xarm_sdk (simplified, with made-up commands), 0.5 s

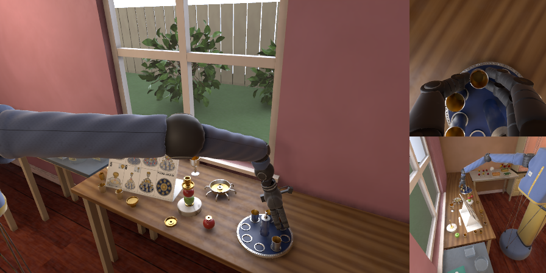R 840 -856 53, 14 -30 -94, -89 -45 1, 28, tips 0 -26 177, 15 25 178, -15 25 178. Base. Camera -63 -1069 898, 75 49 -44, 53 -85 -4
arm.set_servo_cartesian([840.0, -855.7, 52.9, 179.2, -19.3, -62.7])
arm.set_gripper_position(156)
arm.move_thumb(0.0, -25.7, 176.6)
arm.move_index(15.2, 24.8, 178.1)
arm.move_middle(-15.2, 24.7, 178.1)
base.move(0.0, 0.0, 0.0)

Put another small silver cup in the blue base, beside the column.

arm.set_servo_cartesian([840.1, -856.3, 51.2, 179.1, -19.3, -62.7])
arm.set_gripper_position(194)
arm.move_thumb(0.0, -30.1, 176.8)
arm.move_index(15.2, 28.5, 178.1)
arm.move_middle(-15.2, 28.6, 178.1)
